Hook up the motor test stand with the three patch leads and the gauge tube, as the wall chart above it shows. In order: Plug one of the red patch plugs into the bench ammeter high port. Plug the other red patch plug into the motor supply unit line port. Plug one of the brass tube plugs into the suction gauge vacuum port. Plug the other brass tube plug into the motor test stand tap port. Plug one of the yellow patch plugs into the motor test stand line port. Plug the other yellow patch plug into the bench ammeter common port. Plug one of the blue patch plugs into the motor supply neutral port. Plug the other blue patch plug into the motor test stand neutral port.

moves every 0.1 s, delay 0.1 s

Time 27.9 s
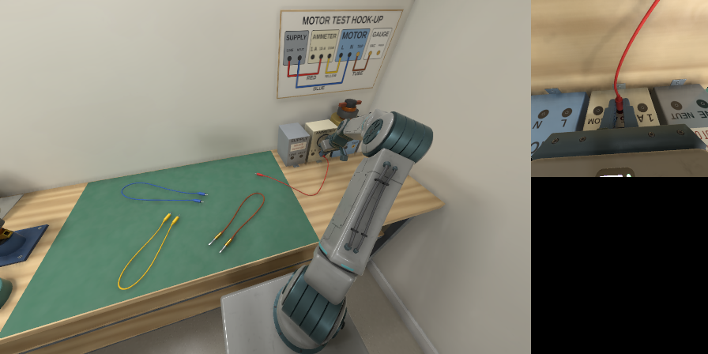C544 R574637439485587547405500470012e568549332

R498500510
R497501511
R498501511
R498500508
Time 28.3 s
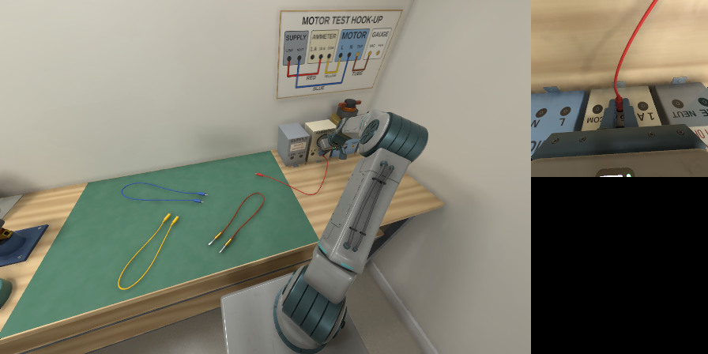C544 R573637440485587546405500470012e568550334

hold
hold
R499500505
R500500502
R501500500
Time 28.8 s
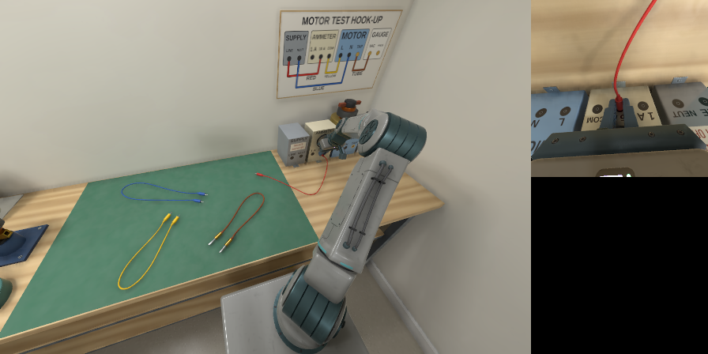C544 R573637441485587546405500470012e567550334

R501500498
hold
hold
R501500498500500500512
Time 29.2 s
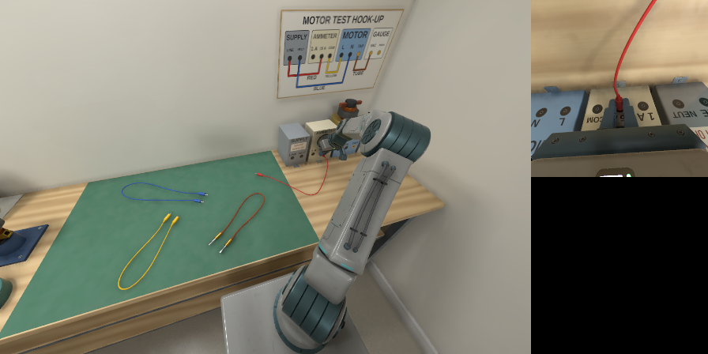C544 R574637440485587548405500470012e568549333

hold
hold
hold
hold
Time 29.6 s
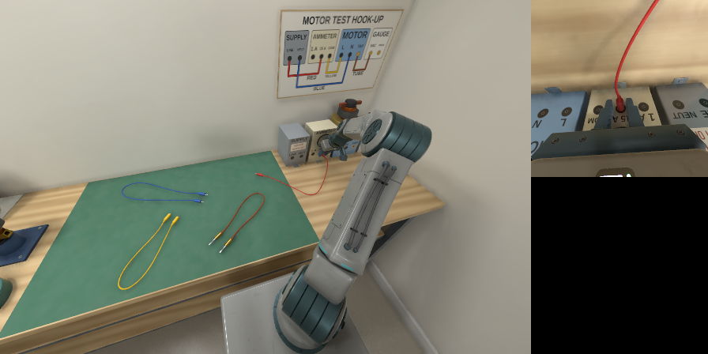C544 R574637439485587548404500470024e568549332

R500496497
R501490493
R502481485500499500500
R501475478500498500500
